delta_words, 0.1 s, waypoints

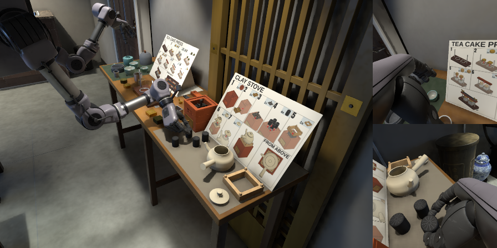R 5 595 876, 68 73 -3, -18 12 -98, 13, tips 14 25 124, 22 64 126, 5 44 66, -12 41 58, -27 38 53. L -336 351 1489, 39 92 3, -22 12 -97, 96, tips 15 12 123, 26 -105 124, 5 -106 125, -16 -106 122, -40 -102 103. Base. Camera 646, 0 54 84, 100 0 0

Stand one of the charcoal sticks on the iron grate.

R right 1 up 71 away 3 tipnear 1 close 13t502511498i499488496m500500498r500500500l500501498 L right 0 B500500500
